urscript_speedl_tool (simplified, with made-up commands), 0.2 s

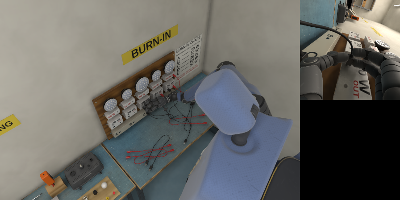R -144 1265 1080, -89 0 -46, 10 -98 -19, 6, tips 0 -14 160, 15 13 158, -15 15 163. Base. Camera 1424, -6 73 68, 100 8 0

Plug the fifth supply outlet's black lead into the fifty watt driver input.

speedl(in_tool([-0.016, -0.003, 0.003, 0.00, 0.00, 0.00]), a=5)
rq_move(255)
set_thumb([0.000, 0.000, 0.000])
set_index([0.000, 0.000, 0.000])
set_middle([0.000, 0.000, 0.000])
set_base([0.000, 0.000, 0.00])
